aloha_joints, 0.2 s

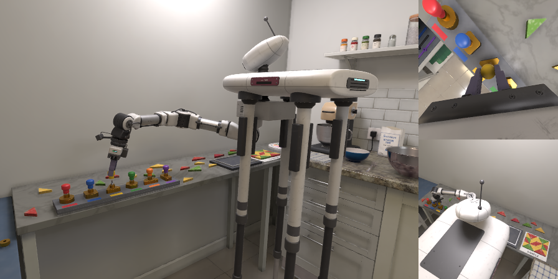R joints -38 101 -92 73 -90 81 -130, 429 646 969, 12 23 -97, 88 -48 -1, 28. Torso joints 622. Base. Camera -644 981 1320, 76 -62 -19, -63 -78 2
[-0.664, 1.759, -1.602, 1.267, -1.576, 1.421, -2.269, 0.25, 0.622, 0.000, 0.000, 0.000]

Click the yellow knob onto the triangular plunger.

[-0.660, 1.754, -1.605, 1.274, -1.579, 1.415, -2.265, 0.00, 0.622, 0.000, 0.000, 0.000]
